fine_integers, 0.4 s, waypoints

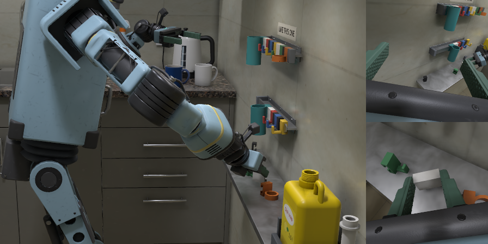R 485 -315 51, 69 42 -58, 52 -85 0, 39. L 456 264 370, 59 -80 -7, -80 -59 -9, 110. Base. Camera -166 -1626 572, 30 92 -25, 95 -30 2
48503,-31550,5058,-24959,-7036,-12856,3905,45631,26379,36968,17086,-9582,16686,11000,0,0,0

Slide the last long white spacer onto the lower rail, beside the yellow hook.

48605,-38120,14317,-27529,-1284,-14238,2908,45620,26386,36967,17087,-9584,16687,11000,8,15,3
